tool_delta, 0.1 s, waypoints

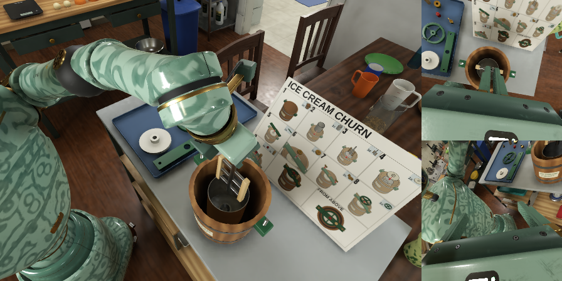R -250 339 28, -6 55 83, 91 37 -18, 110. L 59 349 258, 36 88 30, 64 0 -77, 8. Base. Camera 686, 3 78 62, 100 -4 0

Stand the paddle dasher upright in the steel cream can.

R500500500 L481501530500502500492 B500500500
